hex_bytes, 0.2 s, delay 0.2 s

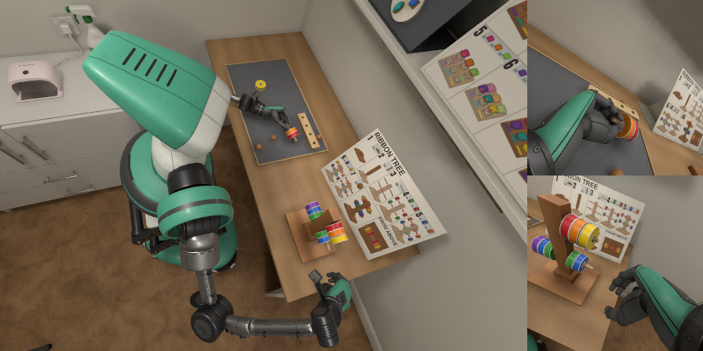R 296 817 37, -10 95 29, 95 1 31, 30, tips 15 24 125, 24 69 126, 6 69 125, -10 40 66, -21 39 59. L 231 928 697, 59 26 -77, -80 1 -61, 0, tips 16 -40 123, 24 -54 125, 5 -55 125, -10 -43 56, -22 -42 51. Base. Camera 1783, 12 90 43, 99 -13 0

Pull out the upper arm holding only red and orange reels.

800800800800800800B11800800800800800800800800800800800800800800800800800800800800800FFF800800800800800800800800800800800800800800800800800800
